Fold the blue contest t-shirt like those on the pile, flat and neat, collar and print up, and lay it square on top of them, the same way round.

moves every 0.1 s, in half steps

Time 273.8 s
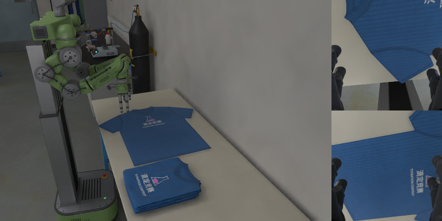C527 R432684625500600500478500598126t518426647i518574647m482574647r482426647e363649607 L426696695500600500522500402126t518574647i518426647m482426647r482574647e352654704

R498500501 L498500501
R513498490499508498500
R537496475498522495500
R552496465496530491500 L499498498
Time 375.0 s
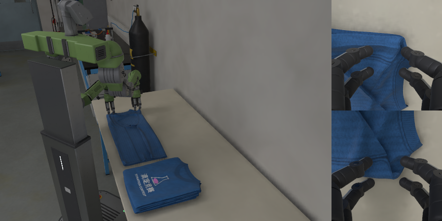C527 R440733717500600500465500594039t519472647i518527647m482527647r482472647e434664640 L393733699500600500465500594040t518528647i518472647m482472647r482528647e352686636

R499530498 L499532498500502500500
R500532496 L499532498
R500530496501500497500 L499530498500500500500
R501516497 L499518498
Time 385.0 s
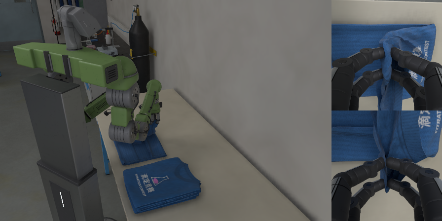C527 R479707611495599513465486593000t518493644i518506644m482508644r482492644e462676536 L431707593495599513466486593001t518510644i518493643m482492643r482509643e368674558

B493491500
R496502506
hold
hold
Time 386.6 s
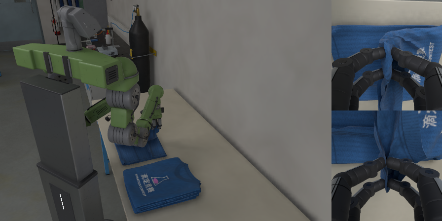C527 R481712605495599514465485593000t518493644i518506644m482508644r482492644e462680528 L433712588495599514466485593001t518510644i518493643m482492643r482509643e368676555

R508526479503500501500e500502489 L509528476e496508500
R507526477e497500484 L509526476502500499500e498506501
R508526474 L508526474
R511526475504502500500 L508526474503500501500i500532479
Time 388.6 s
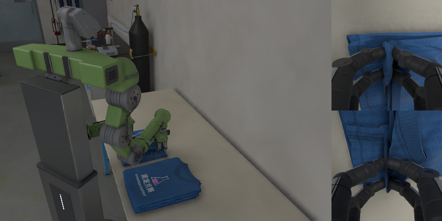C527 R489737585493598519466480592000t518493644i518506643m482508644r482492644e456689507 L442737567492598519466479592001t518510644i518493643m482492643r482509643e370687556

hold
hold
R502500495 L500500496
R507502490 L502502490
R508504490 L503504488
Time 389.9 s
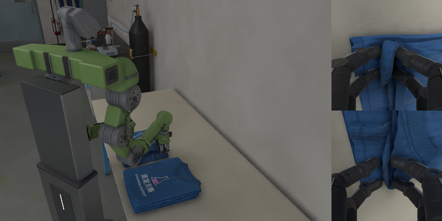C527 R492738582493598519466480592020t518481646i518517646m482517645r482482646e456690506 L443739564492598519466479592021t518519646i518482646m482482646r482518646e372688556

Rt500495501i500514502m500513502r500493502 Lt500508501i500492501m500493501r500507501
Ri500509501m500509501 Lt500505501i500499500m500498500r500502500
Rt500499500i500508501m500507501r500499500 L497498499i500500499m500499500r500502500
R499498498i500503500 L499496498497500499500t500499500
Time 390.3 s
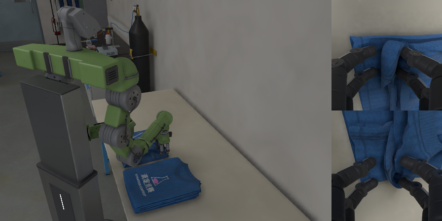C527 R492738582493598519466480592035t518477647i518528647m482528647r482478647e456690506 L443738563493598519466479592032t518525647i518478646m482478647r482522647e372688556

R500496496497500499500t500497500i500499500m500504501r500497500 L500496496497500497500t500500499i500497500m500497500r500503500
R500492496495500498500m500503500 L500494496497500497500
R500490496495500498500t500497500r500497500e503504507 L500490496495500498500t500502500i500497500m500497500r500503500e498498501
R500488496495500498500m500501499 L500486496493500499500i500498500e500492500
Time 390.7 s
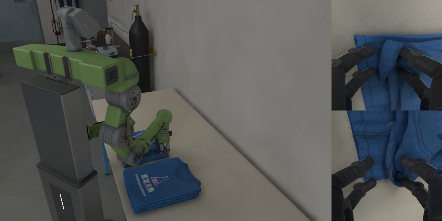C527 R493737581494599516466483592036t518474647i518526647m482531647r482475647e456690506 L443737563494599515466484592035t518526646i518475646m482475647r482525647e371688556

R498484496492500497500t500498500i500501500m500499500r500497500 L500484496492500497500t500503500i500497500m500497500r500503500
R499476498492500497500m500498500 L501478497492500497500t500502500
R499472498490500498500t500499500m500497500 L497472499492500497500
R496464502489500496500 L496464502489500496500
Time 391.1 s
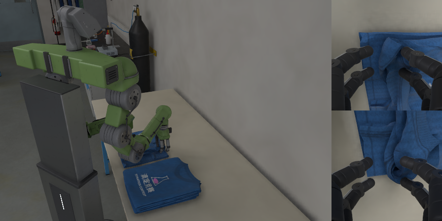C527 R493732580496599509466490593039t518473647i518527647m482529647r482472647e457687509 L443731562497600509466490593039t518528646i518472646m482472647r482528647e371686556

R495456509487500495500 L497456508489500494500
R493448514487500495500 L493450514487500495500
R489446520489500496500 L489448520488500497500
R488450527492500497500 L487450525
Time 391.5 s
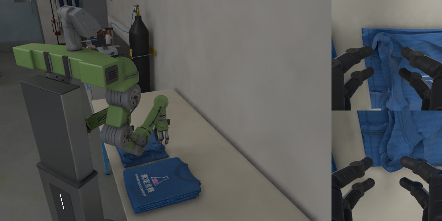C527 R491722583500600502465498594039t518473647i518527647m482528647r482472647e460682516 L442722565500600500465500594039t518528646i518472646m482472647r482528647e370682556

R488456527 L488456527
R492472517e505488515 L492474517500500500500e496468500
R497490503
hold
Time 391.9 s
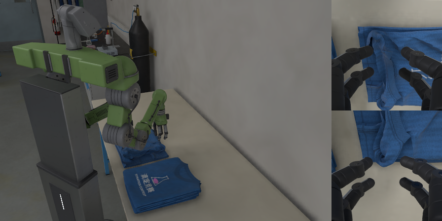C527 R490716587500600500465500594039t518473647i518527647m482528647r482472647e461678520 L441716569500600499465501594039t518528646i518472646m482472647r482528647e369676556

L499500498
hold
hold
R497500499
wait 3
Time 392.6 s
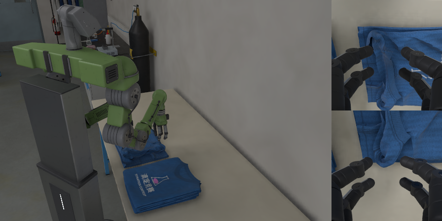C527 R490716587500600500465500594039t518473647i518527647m482528647r482472647e461678520 L441716569500600500465500594039t518528646i518472646m482472647r482528647e369676556

R492506510494500496500t500503499i500496499m500496499r500504499 L496508506492500497500t500499500i500502500m500503500r500497500
R485512524487500495500t500508498i500489497m500489497r500511497 L494516516487500495500t500492498i500511497m500512497r500488497
R481514531482500495500t500502500i500498500m500498500r500502500 L492516521484500494500t500496500i500504500m500505500r500496500
R481514531483500492500t500508498i500489497m500489497r500511497 L492516521483500492500t500492498i500511497m500511497r500489497
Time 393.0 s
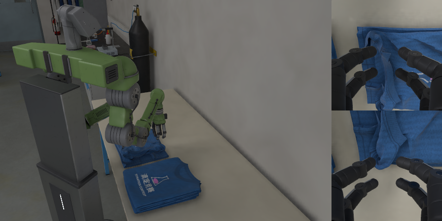C527 R488718591503600491466510593027t518478646i518521645m482521645r482479645e462676527 L440719572503600491466509593028t518523645i518479645m482479645r482521645e368678555

R480514529483500492500t500500501i500501501m500501501r500499501 L492518521483500492500t500501501i500499501m500499501r500501501
R482514528484500494500t500503499i500495499m500495499r500505499 L493518519484500494500t500497501i500502501m500502501r500498501
R482514528484500494500t500511496i500484494m500484494r500516494 L493516519484500494500i500500502
R482516528484500494500t500503501i500498501m500498501r500502501 L493516519483500492500t500496501i500503501m500503501r500497501
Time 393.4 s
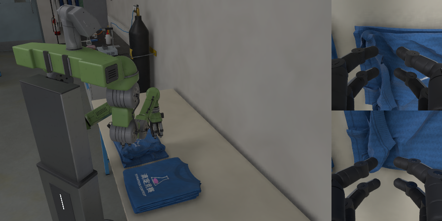C527 R484722598508597478466524591016t518482645i518515644m482515644r482485644e462673537 L439723576508597478466523591024t518520646i518480646m482481646r482519646e368681555

R482514528484500494500i500501502m500501502r500499502 L491518519482500495500t500497500i500502500m500501500r500498500
R482514528484500494500t500498503i500504504m500503504r500496504 L491518519484500494500t500492497i500511496m500512496r500488496
R482514528486500493500t500501500i500499500m500499500r500501500 L493518519484500494500t500498500i500502500m500502500r500498500
R485516524486500493500t500510496i500486495m500487495r500514495 L492518517484500494500t500497499i500504499m500505499r500496499
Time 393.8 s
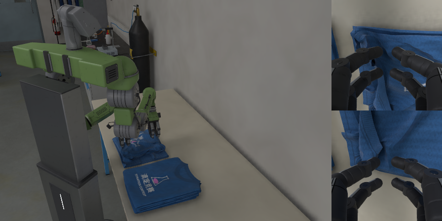C527 R480726604513593465468537587014t518484646i518514646m482514646r482486646e461669549 L438727580512593465468537587010t518514645i518487645m482488645r482512645e370682555

R491526513t500502500i500499500m500499500r500501500 L495522509491500495500t500488495i500516493m500516493r500484493
R497536503t500504499i500495499m500495499r500505499 L498528501t500499500i500500501m500501500r500499500
R499536498t500508497i500489495m500489495r500511495 L501530497t500493498i500510496m500510496r500489496
R500528496t500498501i500505502m500504502r500496502 L500528496t500505503i500492504m500493503r500507503
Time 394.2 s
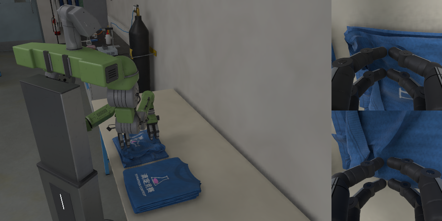C527 R479733606514591461469541586000t518491644i518506644m482507644r482493644e461672553 L437733582514591461469541586001t518509644i518492644m482493644r482507644e370684556

R499522498 L499524498i500494503m500494503r500506503
R499520498500500500500 L500520500500498500500
R499516498t500498501 L499516498
R499514498 L499514498
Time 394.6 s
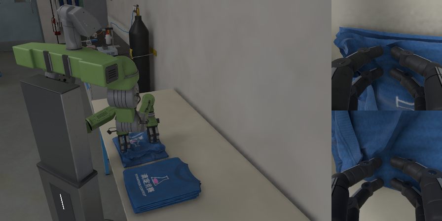C527 R479737606514591461469541586011t518487646i518513646m482512646r482487646e461674554 L437737582514591461468541585010t518513646i518487646m482487646r482513646e370685555

R499510498 L499510498
R501506497 L499506498
Rm500503501
Lr500501500
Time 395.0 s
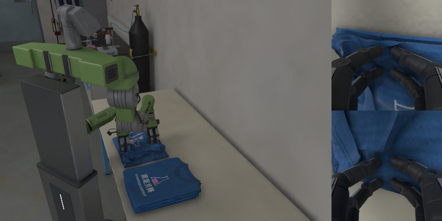C527 R479739606514591462469541586011t518486647i518513646m482512646r482487647e461675554 L437739582514591462468541585010t518513646i518487647m482487647r482512646e370686555

Lt500501501
Rm500504501
Rt500498500i500504500m500507501r500497500 Lt500504501i500497500m500497500r500504501
R500500496 L502500495505500502500t500505500r500505501
R501500493503500501500t500497500i500505501m500508502r500497500 L503500492510500502500r500505501
R502498490505500502500t500497500i500507501m500509502r500496500 L501498493511500504500t500506500i500497500m500496500r500507500
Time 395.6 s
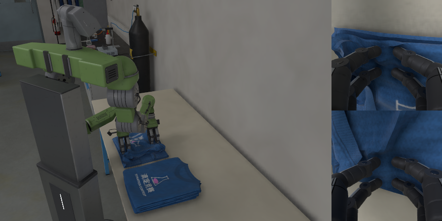C527 R479739605514592463468539586016t518484647i518515646m482516646r482484646e461675553 L437739581513593466468537587016t518516646i518484647m482484647r482516647e369686555

R502498490508500503500t500497500i500507501m500509502 L501498493508500503500t500506500i500497500r500507500
R503500492508500503500t500496500i500509501m500511501r500495500 L503500492506500504500t500508500i500495500m500495500r500509500
R503500492508500503500r500497500 L503500492505500502500t500507501r500508501
R500500491506500504500t500495500i500509500m500512500r500495500 L501500493505500502500t500508501i500495500m500495500r500509501
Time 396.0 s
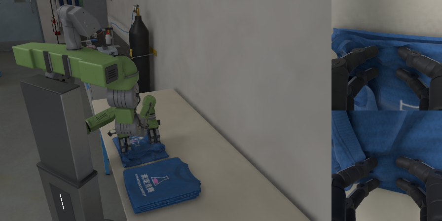C527 R480738604512594469468533589026t518480647i518522647m482522646r482480646e461678548 L438739580511595470467532589028t518523646i518480647m482480647r482523646e368686554

R501500493505500502500t500497500m500510501 L501500493505500502500t500508501i500495500m500495500r500509501
R501500493505500502500t500495500i500510500m500511501r500495500 L501500493505500502500t501507500i500495500m500495500r500509500
R501500493m500510501r500496500 L501500493t501507500i500496500m500496500r500509500
R503500492503500501500t500495500i500509501m500511501r500495500 L501500493503500501500t500506500i500496500m500496500r500508500
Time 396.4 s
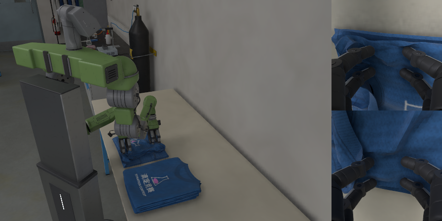C527 R480738603511595472467530590038t518474647i518529646m482529646r482475646e461680545 L438738578510596474466528590040t519530646i518474647m482474647r482530646e367686554

R503500492503500503500i500508501r500496500 L502500495503500501500t500507500i500495500m500495500r500509500
R501500493505500502500t500496500i500509500m500510500r500495500 L502500495503500501500
R501502493505500502500t500496500i500508500m500509500r500495500 L501500493505500502500t500507500i500495500m500495500r500509500
R503502492505500502500t500496500i500508500m500509500r500495500 L501502493505500502500r500507501
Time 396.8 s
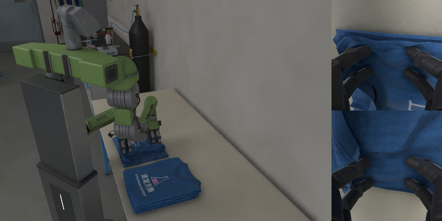C527 R481738602509597476467526591050t518469647i518535646m482536646r482470646e461681542 L439738577508597477466524591051t519536646i518469647m482469647r482536646e367686554

R502502490t500496500i500507500m500508500r500496500 L501502493505500502500t500506501i500495500m500495500r500508501
R500502491503500501500t500496500i500507501m500508501r500496500 L502500495t500504501r500506501
R501502493503500503500t500496500i500506501m500508501r500495500 L501500493503500501500t500505500i500495500m500495500r500507500
R501502493503500503500t500496500i500506501m500508501r500495500 L501502493503500501500i500496500r500506500
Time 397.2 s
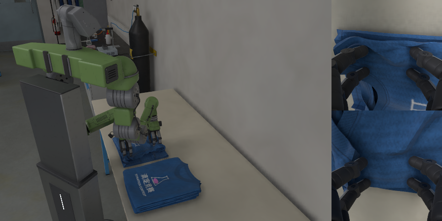C527 R481738601508597479467523592058t518465647i518540646m482540646r482466646e461683539 L439738576507598480466522592059t519540647i518465647m482465647r482540646e367686554

R501502493503500501500t500496500i500506500r500495500 L499502494503500501500t500505500i500495500m500495500r500507500
R501502493503500501500t500496500i500507500m500508500r500495500 L499502494503500501500i500496500m500496500
R500502491503500501500t500496500 L501502493503500501500t499505500i500495500m500494500r500508500
R501502493t500496500i500507500m500508500r500496500 L501500493503500501500m500496500
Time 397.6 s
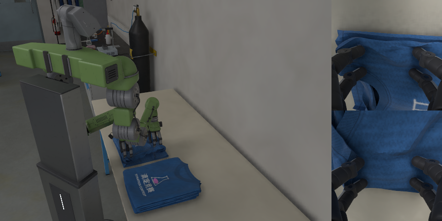C527 R482738599507598482466519592068t518460647i518544647m482545646r482460646e461684536 L440738575507598483466518592069t518545646i518460647m482460647r482545646e366686554

R501502493502500499500t500496500i500506500r500496500 L501500493t499505500i500495500m500495500r500508500
R501502493503500501500t500496500i500507500m500507500r500495500 L502502495501500502500i500496500m500496500
R501502493t500496500m500506500 L502502495503500501500t500505500i500495500m500495500r500507500
R501502493t500496500i500507500m500507500r500495500 L501500493i500496500m500495500
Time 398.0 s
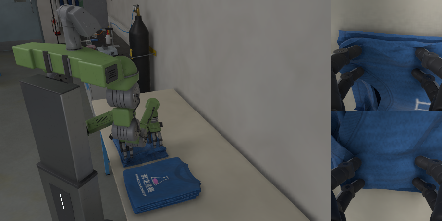C527 R482738598506598484466517593077t518456647i518549647m482549646r482456646e461685534 L440738574506599484466517592077t518549646i518456647m482456647r482549646e366686554

R501502493501500502500t500496500 L501500493t501504500i500495500m500494500r500507500
R501502493503500501500t500496500i500506499m500507499r500495500 L499502494501500502500t501503500i500496500r500506500
R501502493t500496500i500505499r500496500 L499502494503500501500t501503500i500496500m500496500r500506500
R501502493t500496500i500506499m500507499r500495500 L501500493t500504500i500496500m500496500r500506500
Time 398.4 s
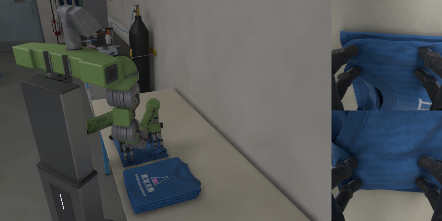C527 R482738597505599485466516593088t518450647i518554646m482554646r482451646e461685532 L441738572505599486466515593087t519554646i518451647m482450647r482554647e366686554

R501500493500500500500t500497500i500505500m500505500 L501500493t500503500i500496500
R501502493t500496500i500506500m500507500r500495500 L502502495501500502500t500504500i500495500m500496500r500506500
R501502493503498501500i500504500m500504500r500497500 L500502496t500502500
R501502493t500495500i500506500m500506500r500495500 L501500493t500504500i500495500m500495500r500507499
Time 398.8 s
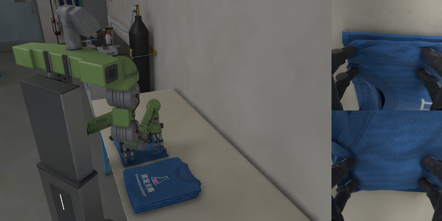C527 R483738596505599487465514593096t518446647i518559646m482559646r482446647e461686530 L441738571504599487466514593095t519558647i518446647m482446647r482558647e366686554

R501502493500500500500t500497500i500504500m500504500r500497500 L501500493502500499500t500503500m500497500r500505499
R501500493t500495500i500506500m500506500r500495500 L501502493t500505500i500495500m500495500r500507499
R501500493500500500500t500497500i500503500m500504500r500497500 L501502493t500502500m500497500
R501502493503500501500t500495500i500506500m500506500r500495500 L501500493501500502500t500505499i500495499m500494499r500507499
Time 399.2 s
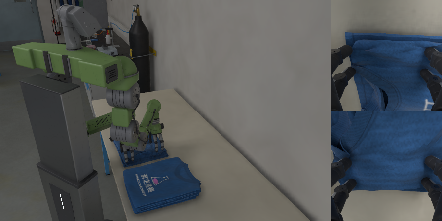C527 R483738595505599488466513593106t518441647i518563646m482564646r482442647e461686529 L441739570504599488466513593105t519562646i518442647m482442647r482563646e366686554

R501502493t500497500i500503500m500503500 L501500493503500501500t500502500i500497500m500497500r500505500
R501502493t500495500i500505500m500505500r500494500 L501500493503500501500t500505499i500495500m500494500r500507499
R501502493501500502500t500497500i500503500r500496500 L499502494t500502500i500497500m500498500r500503500
R500502491503500501500t500495500i500505500m500505500r500495500 L501502493t500506499i500495500m500495500r500505500
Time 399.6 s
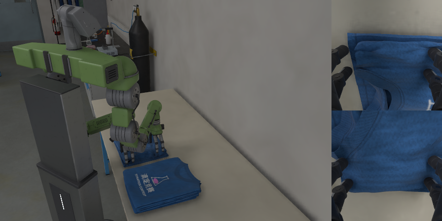C527 R484738593503599490466511593116t518436647i518568646m482568646r482436647e461687527 L442739569503599490465511593115t519567646i518437647m482437647r482568646e366686555

R500502491t500497500 L501500493502500499500t500502500i500497500m500498500r500503500
R501500493t500496500i500505500m500505500r500495500 L501500493503500501500t500504500i500495500m500494500r500505500
R501500493501500502500r500497500 L502500495t500501501m500497500r500502500
R501502493t500496500i500504499m500505499r500496500 L502500495t500503501i500495500m500495500r500505500
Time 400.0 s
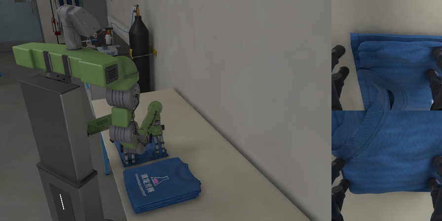C527 R484738592503600491465509593126t518431647i518573646m482574646r482431647e461688525 L442739568503600491465509593125t519572646i518431647m482431647r482573646e366686555

R501502493502500499500t500497500i500503500 L501500493502500499500t500501501i500498500m500498500r500502500
R501502493502500499500t500495500i500504499m500504499r500496500 L501500493503500501500t500504500i500495500m500495500r500505500
R501500493t500497500i500503500m500503500 Lt500502500i500497500m500497500
L500500496t499500500r500502500
